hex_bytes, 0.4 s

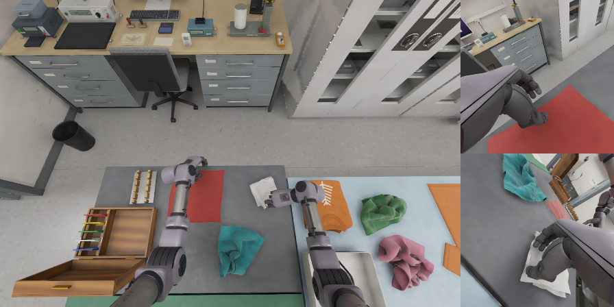R 225 918 150, -9 98 19, -97 -4 -25, 43, tips 15 18 124, 23 75 125, 5 76 125, -11 40 66, -27 37 59. L -140 875 303, 28 96 -7, -22 -1 -98, 40, tips 15 -19 124, 23 -74 125, 5 -74 125, -11 -40 67, -27 -38 59. Base. Camera 1737, 0 91 41, 100 0 0

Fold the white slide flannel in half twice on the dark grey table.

8037FF8218008008009BE7FE8327FD7FD7D18008007D5803800800800800800800800800800800800800964800800800800800800800800800800800800800800800800800800
